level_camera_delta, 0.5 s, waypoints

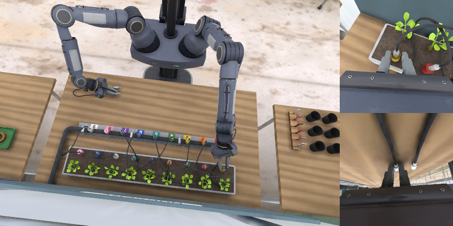R -281 1141 552, 71 71 4, -5 0 100, 11. L 313 1019 106, 13 72 -68, -98 0 -19, 24. Base. Camera 1957, 4 94 35, 100 -5 0

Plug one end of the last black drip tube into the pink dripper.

R499455500495498503489 L492471534 B500500500
